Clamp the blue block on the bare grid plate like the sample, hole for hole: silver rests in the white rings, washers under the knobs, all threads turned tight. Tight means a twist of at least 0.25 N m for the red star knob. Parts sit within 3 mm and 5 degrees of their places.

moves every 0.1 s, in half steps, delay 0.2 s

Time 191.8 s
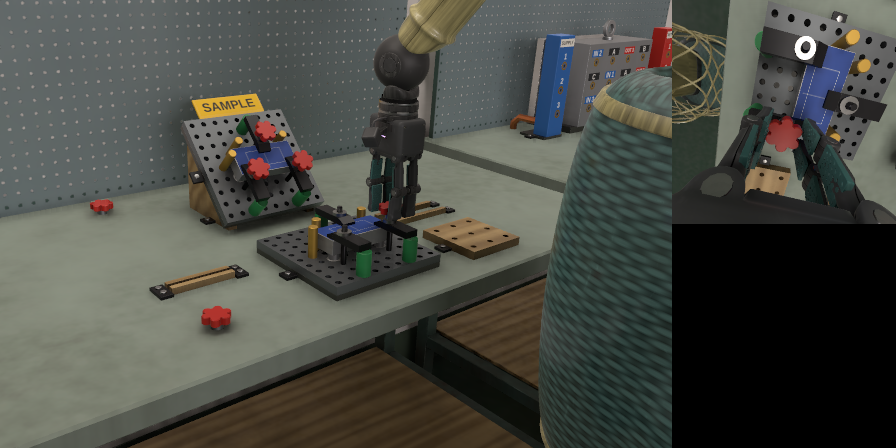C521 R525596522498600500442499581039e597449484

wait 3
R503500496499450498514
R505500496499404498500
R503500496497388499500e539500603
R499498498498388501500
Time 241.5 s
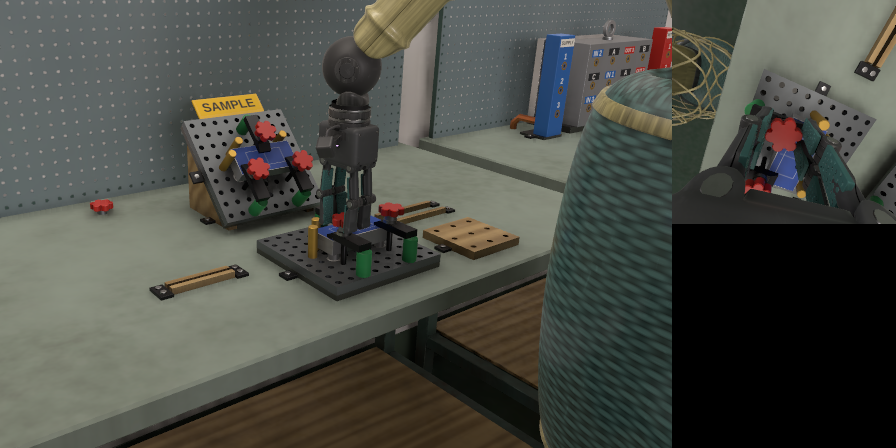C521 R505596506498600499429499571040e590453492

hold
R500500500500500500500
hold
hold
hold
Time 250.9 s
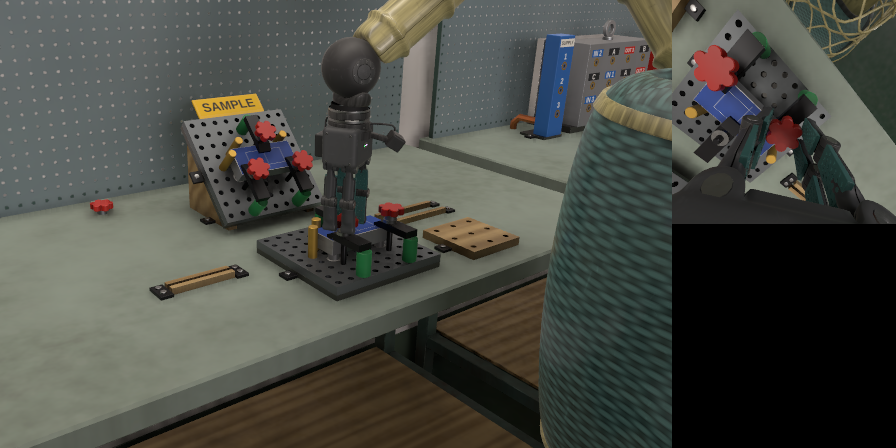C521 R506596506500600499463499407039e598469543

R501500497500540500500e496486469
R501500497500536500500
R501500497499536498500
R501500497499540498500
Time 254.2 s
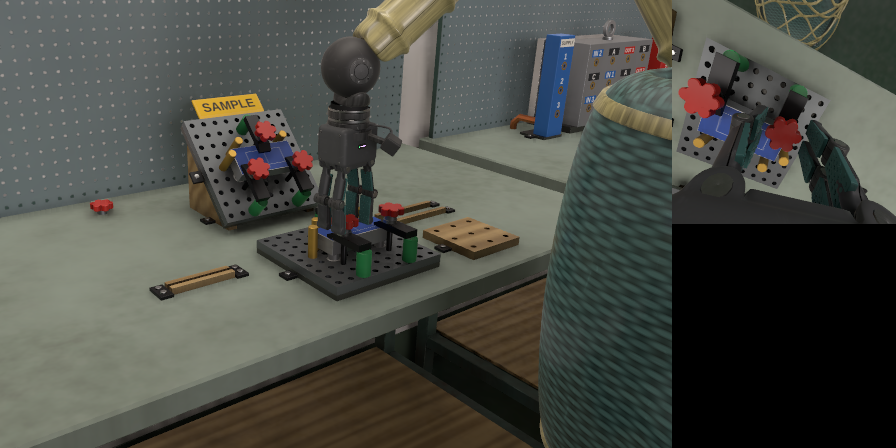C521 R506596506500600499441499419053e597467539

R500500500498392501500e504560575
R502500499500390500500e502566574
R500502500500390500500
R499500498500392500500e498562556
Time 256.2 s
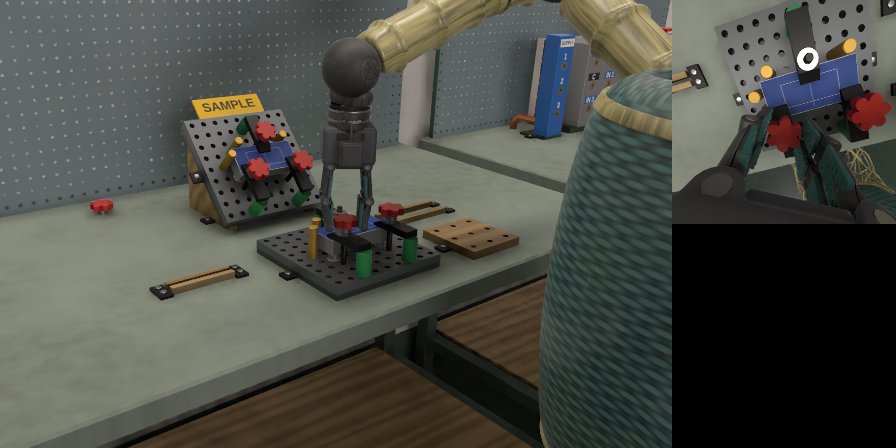C521 R506596506500600499600500502040e598501576

R499502498500580500500e499458465
R499502498500552500500
R497502499500540500500
R497502499500538500500e498482481
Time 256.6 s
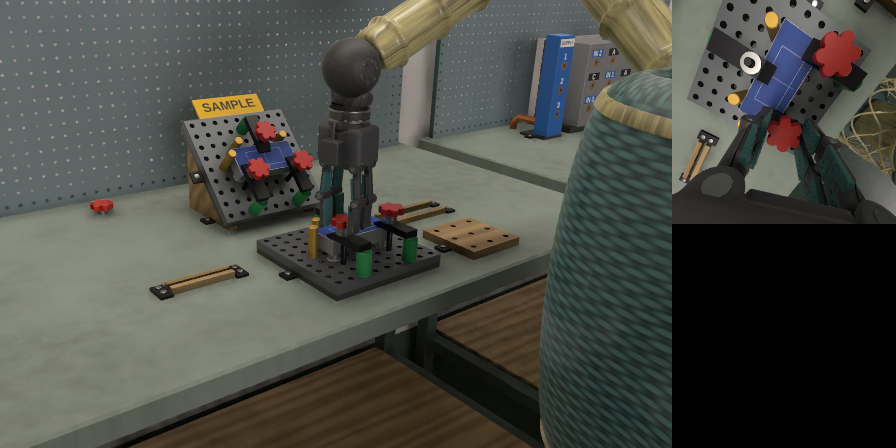C521 R506596506500600499577499436040e598490568

R497500499500536500500
R497500499500536500500
R500500500500498500500
hold
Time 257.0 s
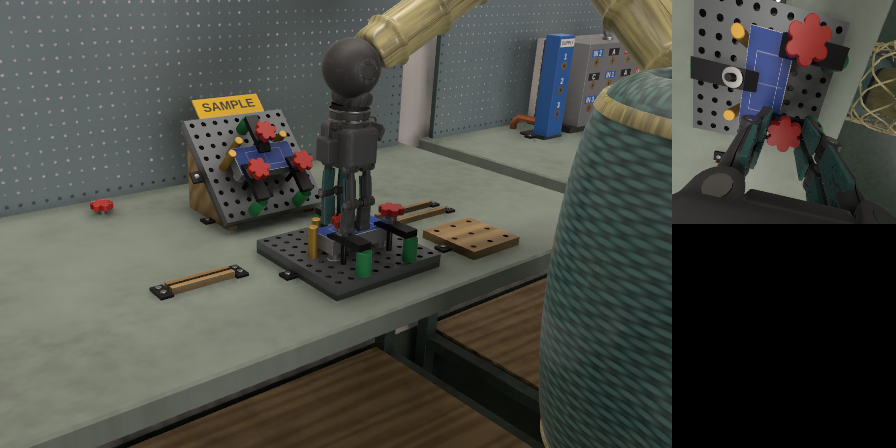C521 R506596506500600499555499416040e598486564

hold
hold
hold
R499500498500512500500e499498498
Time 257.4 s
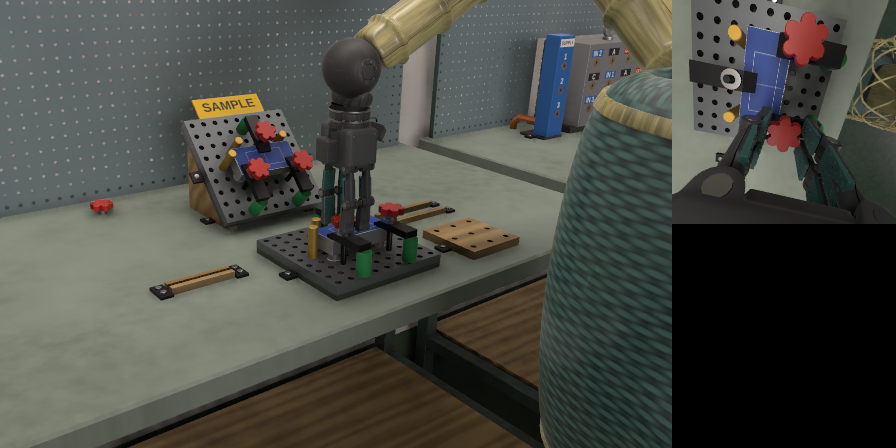C521 R506596506500600499555499416040e598485563

R499500498500526500500
R499500498500532500500
R500500500500532500500
R500500500500532500500
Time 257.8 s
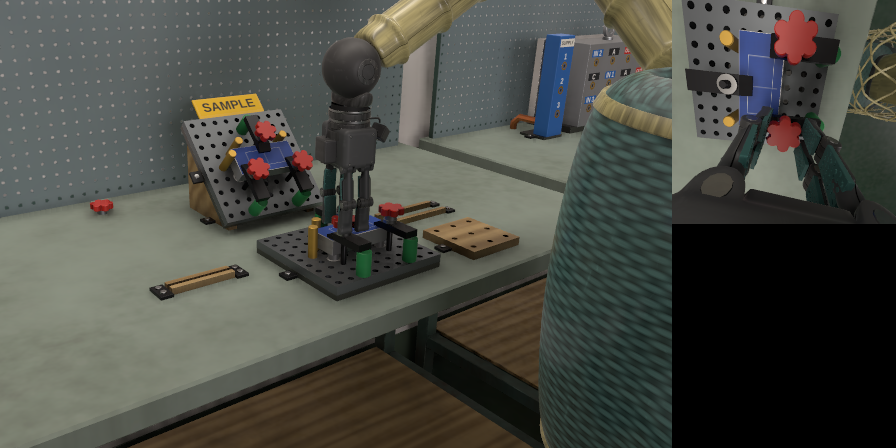C521 R506596506500600499545499411040e598484562

R500500500500532500500
R500500500500522500500e500492491
hold
hold
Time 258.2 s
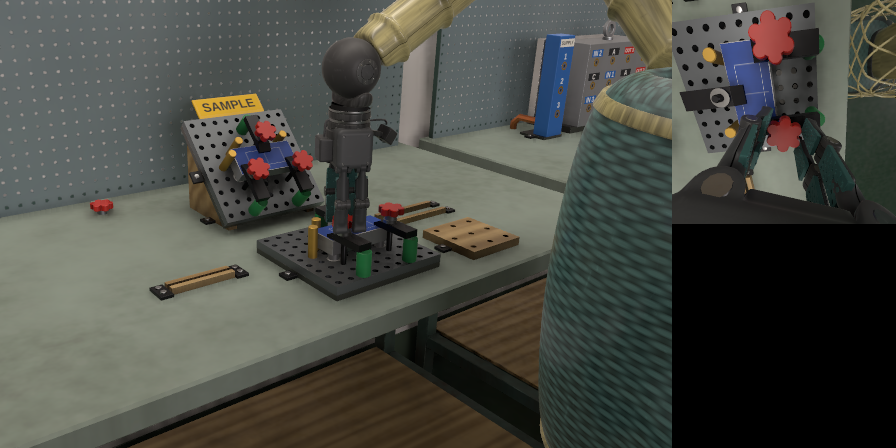C521 R506596506500600499526499404040e598480558

hold
hold
R500500500500502500512
hold
hold
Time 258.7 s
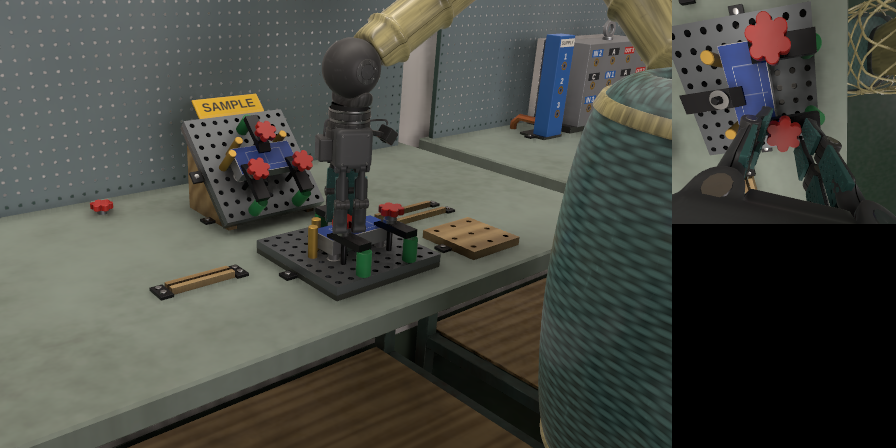C521 R506596506500600499523499403040e599480558

hold
R499490498
R499476498
R493458503500496500500
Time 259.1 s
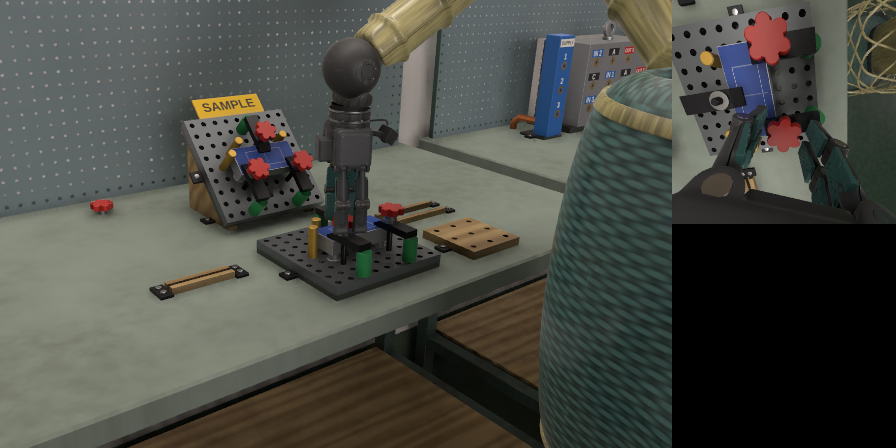C521 R506596506500600499523499403052e599480558

R479442512500488500500e512500507
R454440524500480500500e498514514
R429454538500474500500e475528516
R411470546500470500500e457540516
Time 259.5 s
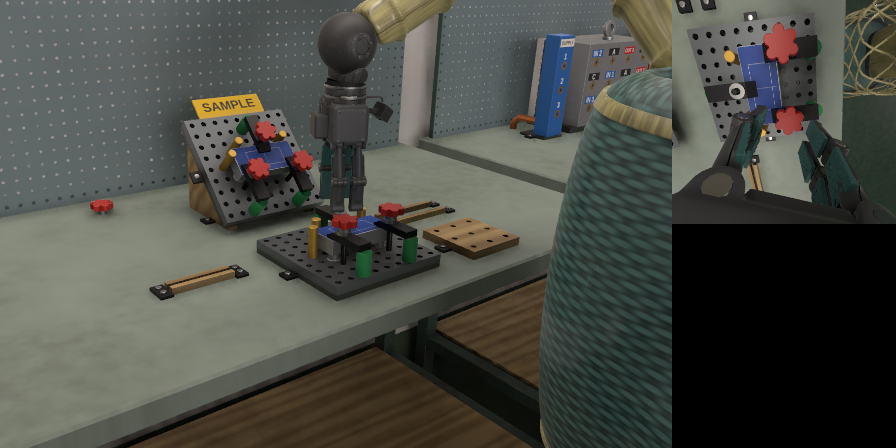C521 R502586507499600499529499404052e601479558

R406482549500470500500e447546514
R404490549501470502500e442548509
R407498548501470502500e443548505
R418508543501472502500e446546503
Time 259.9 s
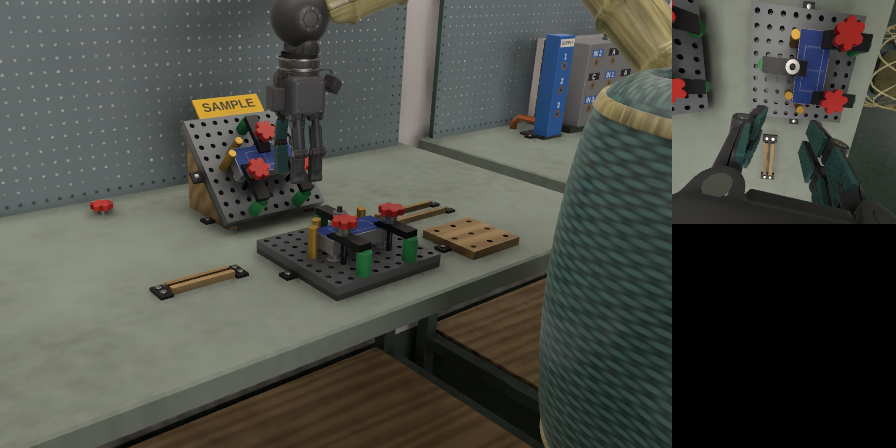C521 R484579518500600498549498413052e593487562

R433516536501478502500e453542502
R454520524501484502500
R475522512501490502500
R489518505501494502500
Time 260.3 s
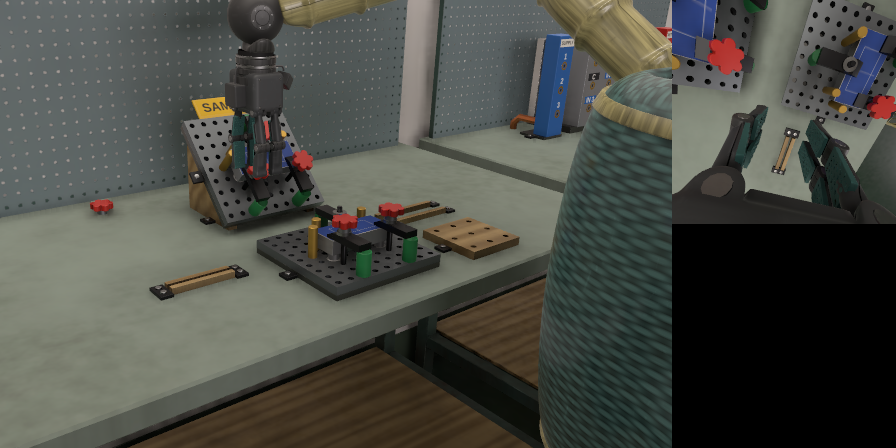C521 R469580526500600498563499422052e581497563

R498512501501496502500
R500506500
hold
R499500498
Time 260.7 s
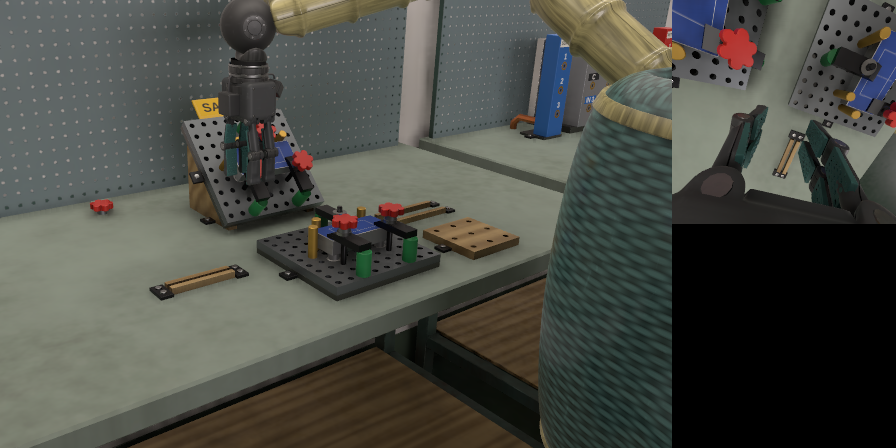C521 R465584527499600498568499426052e579500563

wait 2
R501500502
R502500504 B500500501
B500500503
R503500501 B500500504
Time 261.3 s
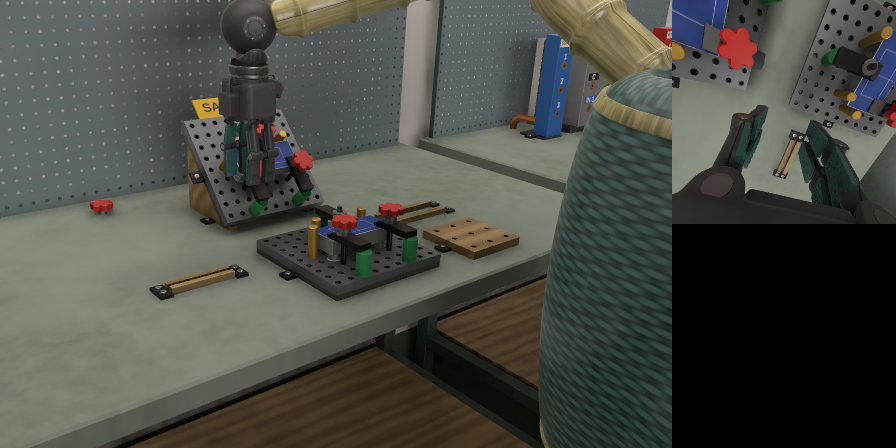C521 R465584528499600498568500426052e579500563

R504500503 B500500505
R506498508500502500500 B500500506
R507500510 B500500508
R508500512500502500500 B500500509
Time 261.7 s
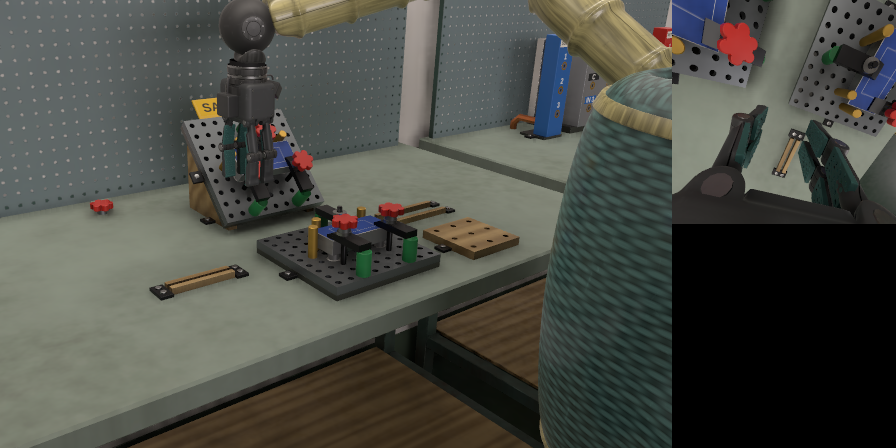C521 R465584526499600498568500427052e578500563

R509500515500504500500 B500500510
R513498518500504500500 B500500511
R514500520500504500500 B500500512
R515500522500504500500e517504517 B500500514
